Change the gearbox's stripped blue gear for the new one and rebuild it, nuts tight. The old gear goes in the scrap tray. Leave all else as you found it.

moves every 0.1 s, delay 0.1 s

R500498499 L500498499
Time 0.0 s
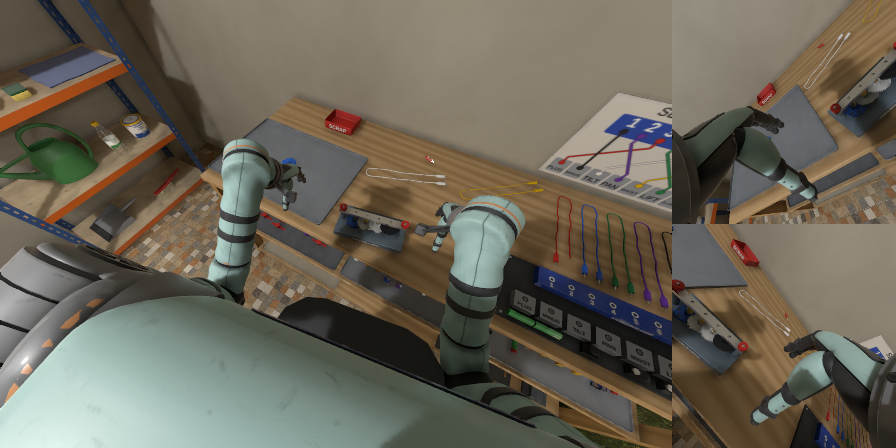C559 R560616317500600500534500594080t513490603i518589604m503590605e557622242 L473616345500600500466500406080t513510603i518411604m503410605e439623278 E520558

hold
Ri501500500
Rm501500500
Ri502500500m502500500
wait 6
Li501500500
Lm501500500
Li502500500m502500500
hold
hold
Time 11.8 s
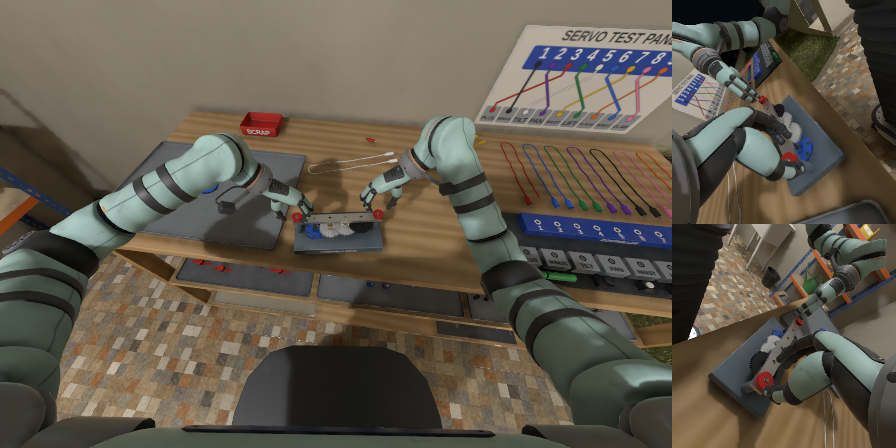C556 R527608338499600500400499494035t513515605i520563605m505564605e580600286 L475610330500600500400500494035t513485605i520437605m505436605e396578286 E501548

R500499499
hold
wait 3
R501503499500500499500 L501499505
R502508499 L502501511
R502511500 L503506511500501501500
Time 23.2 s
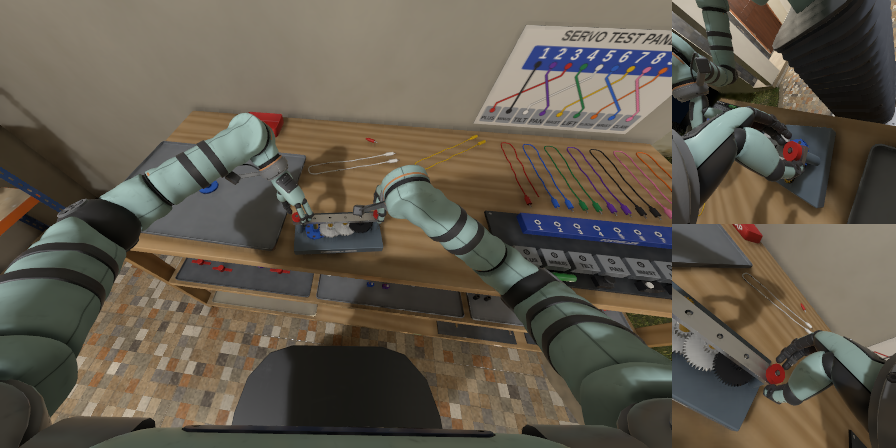C556 R528614338499600499520501598030t513518604i520561605m505560605e581603282 L476614335501600500428500569030t512482604i520439605m505439605e414572300 E501548

R499498498500521499500t500504500i500496500m500495500 L500498498500521501500t500496500i500504500m500505500
R499498499501520499500t500504500i500496500m500495500e454520487 L500498498500520500500t500496500i500504500m500505500
R499498499501519499500i500496500m500500501e436525474 L500498499500519500500t500501500m500505500
R500500498500512499500t500499500i500496500m500501500e451517478 L501499499500512501500i500504500m500501500
R500502497500505499500t501501500i500499500m500499499 L500500499i500504500m500499500
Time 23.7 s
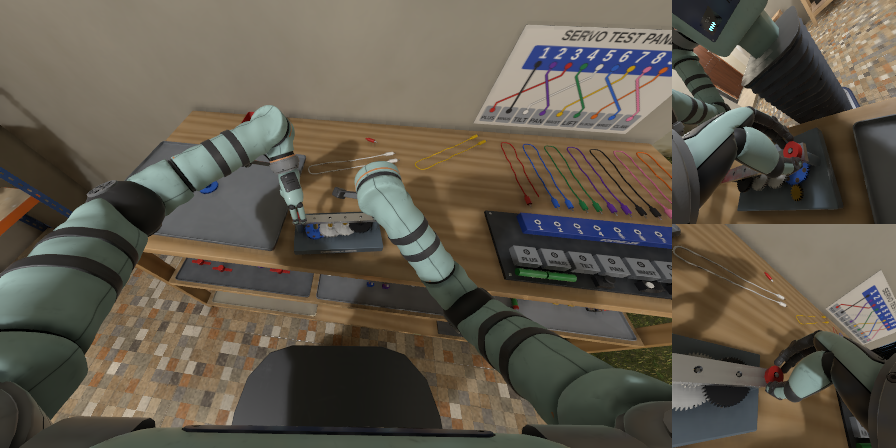C556 R527614338498600499555501583021t512522605i520556605m505556606e555613273 L476614335500600500459500591022t513479605i520444605m505445606e422569304 E501548

Rt501507498i499496499m500494498 L500500499t501492499i500502500m500503499
Rt501515496i499493498m500491497 Lt501485496i499504498m500507497
Rt502519494i498490497m499489496 Lt502482496i499506498m499509497
Lt501487496i499505498m499507497
Lt501488497i499506499
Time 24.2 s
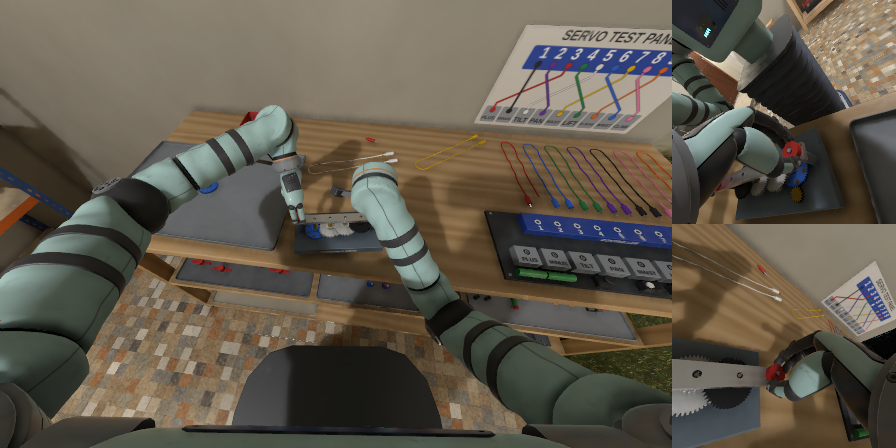C556 R528615338499600500557500582018t513524604i520555605m505554605e555614272 L476615335500600500461500592018t513477604i520446605m505446605e422569304 E501548

Lm500507498
R500499499500496500500 L501499498500496500500
R500499499500477500500 L501499498500477500500
R500499499500457500500 L501499499501457500500t501486496
R501499498499449500500 L500499499501449500500t501483495i499506498m500507497
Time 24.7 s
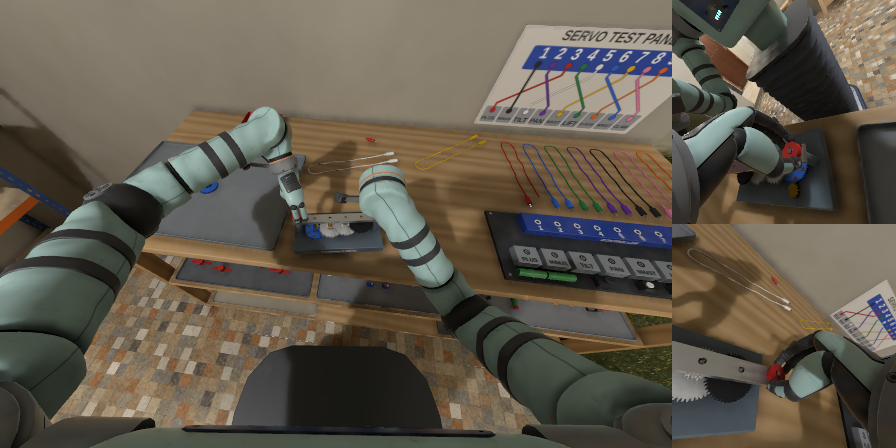C556 R528615338500600500526500596018t513524604i520555605m504554605e572610277 L476615335499600500432499573018t512478604i520446605m505446605e414572301 E501548

R501499498499446501500 L500499499500447500500t502482495i499507498m500508497
R500499498499446501500 L500499499500446499500t502481494
R500499498500446501500 L499499499501446499500m500509497
R500499498500446501500t500516495i499490497e519487500 L499499499501447499500e475505479
R500499498499446501500 L500500498500447499500
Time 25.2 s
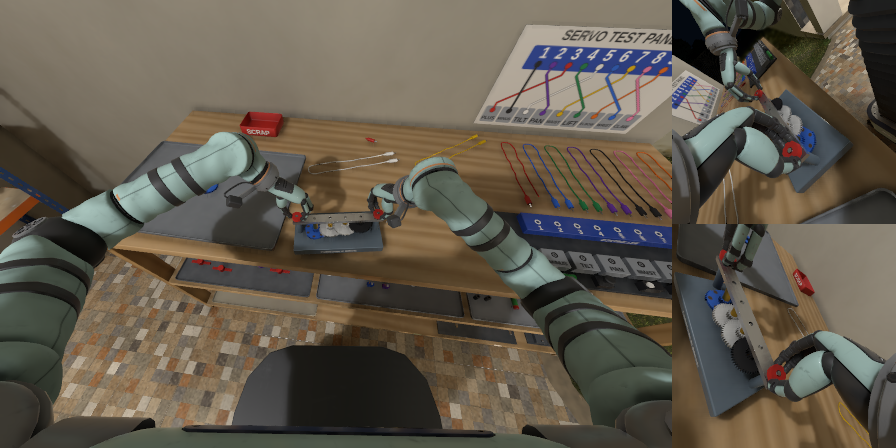C556 R528615338501600500431501573018t512525604i520556605m504555605e596598279 L476614336499600500402499480018t512477604i520446605m506446605e396575288 E501548

R500499498499447501500e499487513 L500500498500447499500
R500499499500447501500 L500500498500447500500e500506497
R500499498500446501500 L500499498501447500500
R500499498500446500500 L500499498501446500500
R500499498500447500500t504517495i499492498 L500500498500446500500
